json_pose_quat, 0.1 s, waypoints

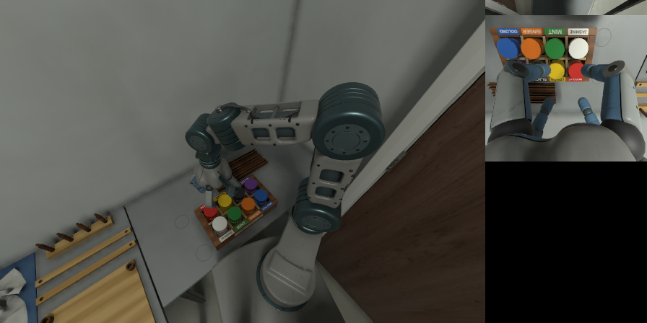R 354 121 203, 0 0 -100, 44 90 0, 80, tips 0 -50 157, 49 0 157, 0 49 157, -49 0 157. Base. Camera 13 139 760, 61 -20 -77, -31 -95 0
{"arm": {"position": [0.354, 0.121, 0.203], "rotation": [0.003, -0.228, -0.974, -0.002], "gripper": 0.080, "thumb": [0.000, -0.050, 0.157], "index": [0.049, 0.000, 0.157], "middle": [0.000, 0.049, 0.157], "ring": [-0.049, 0.000, 0.157]}, "base": [0.000, 0.000, 0.000]}

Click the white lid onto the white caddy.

{"arm": {"position": [0.383, 0.112, 0.223], "rotation": [-0.005, -0.229, -0.973, -0.007], "gripper": 0.087, "thumb": [0.000, -0.053, 0.157], "index": [0.054, 0.000, 0.157], "middle": [0.000, 0.054, 0.157], "ring": [-0.053, 0.000, 0.157]}}
